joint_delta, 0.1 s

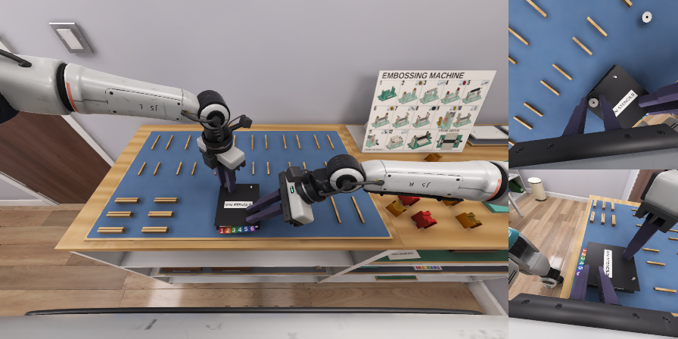R joints 76 48 -99 121 -91 35 -25, 356 6 910, 0 71 -70, 100 1 0, 20. L joints 104 22 -116 96 -78 68 28, 457 85 909, 0 0 -100, -66 -75 0, 30. Torso joints 389. Base. Head 0 50. Camera 147 0 1353, 64 0 -77, 0 -100 0

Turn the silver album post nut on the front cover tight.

R499498498498498502501500 L510496487503506489771500 B500500500 E501500
